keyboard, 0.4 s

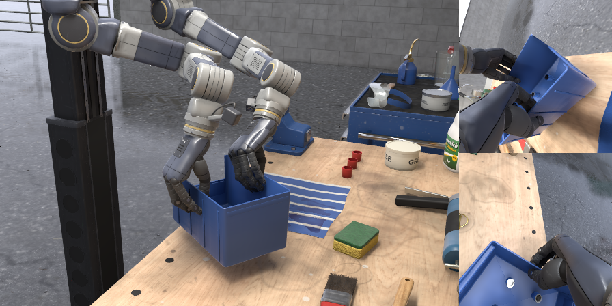R -57 437 865, 30 95 6, -82 28 -50, 0, tips 15 39 124, 21 52 125, 5 53 125, -13 52 122, -28 49 109. L 55 436 960, 23 93 -27, 86 -7 50, 0, tips 16 -38 123, 22 -50 125, 5 -50 124, -13 -49 123, -27 -49 109. Camera 571, 0 35 94, 100 0 0

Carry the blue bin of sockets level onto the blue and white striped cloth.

R> d1 r2 w1 ring 0 -1 -1 L> d2 r2 w2 middle 0 0 1 ring 0 1 -1
